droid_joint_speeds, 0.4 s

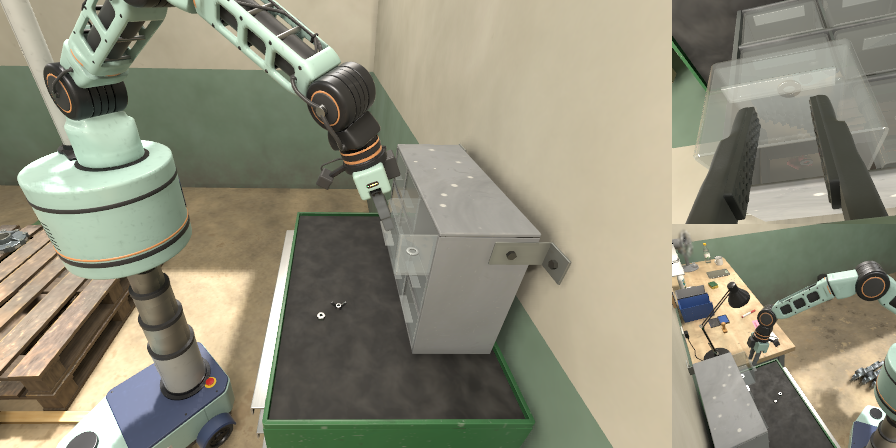R joints 76 52 2 68 15 41 -41, 265 -728 270, 27 -28 -92, 70 71 0, 31. Torso joints 410. Camera -155 -1002 589, 60 58 -55, 70 -71 2

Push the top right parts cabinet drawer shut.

[-0.09, 0.25, -0.05, -0.51, -0.04, 0.24, 0.14, 0.61, 0.000]
